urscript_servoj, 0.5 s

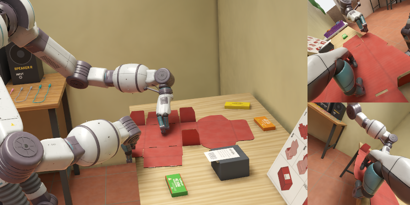R joints 41 44 -64 104 90 -43 -56, 487 -24 15, 2 26 -96, 4 96 27, 26, tips 24 26 133, 25 90 135, 9 54 93. L joints 37 33 -31 80 77 -80 -75, 632 209 2, 0 -2 -100, 2 100 -2, 26, tips 24 -26 133, 25 -90 135, 8 -54 93. Torso joints 557. Base. Camera 641 -1610 823, -2 94 -35, 100 -1 -8
servoj([0.7208, 0.7749, -1.1126, 1.8093, 1.5624, -0.7432, -0.9830]) # right
rq_move(199) # right
set_thumb([0.024, 0.026, 0.133]) # right
set_index([0.025, 0.090, 0.135]) # right
set_middle([0.009, 0.054, 0.093]) # right
servoj([0.6500, 0.5680, -0.5354, 1.3935, 1.3480, -1.3979, -1.3059]) # left
rq_move(200) # left
set_thumb([0.024, -0.026, 0.133]) # left
set_index([0.025, -0.090, 0.135]) # left
set_middle([0.008, -0.054, 0.093]) # left
set_torso([0.557])
set_base([0.000, 0.000, 0.0000])

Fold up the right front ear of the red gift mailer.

servoj([0.6887, 0.7530, -1.0888, 1.7626, 1.6359, -0.7260, -1.0862]) # right
set_index([0.024, 0.090, 0.135]) # right
servoj([0.6506, 0.5629, -0.5462, 1.3829, 1.3295, -1.3896, -1.3096]) # left
rq_move(190) # left
set_index([0.023, -0.098, 0.140]) # left
set_torso([0.556])
